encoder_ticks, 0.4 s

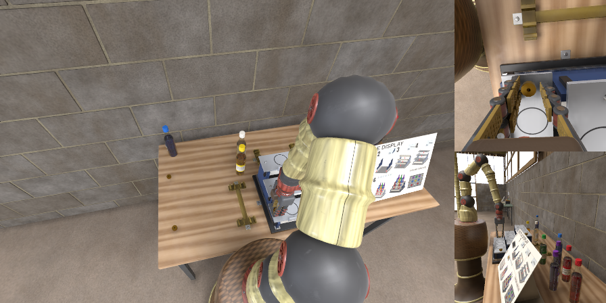R joints 45 -3 47 121 0 16 -114, 263 -229 852, 0 0 -100, 94 -35 0, 33. Torso joints 229. Base. Camera 40 150 1716, 55 -32 -77, -50 -87 0
2555,2013,2579,3420,2045,2226,750,33,229,0,0,2048

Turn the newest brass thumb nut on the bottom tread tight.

2558,2015,2578,3419,2058,2228,728,13,229,0,0,2048
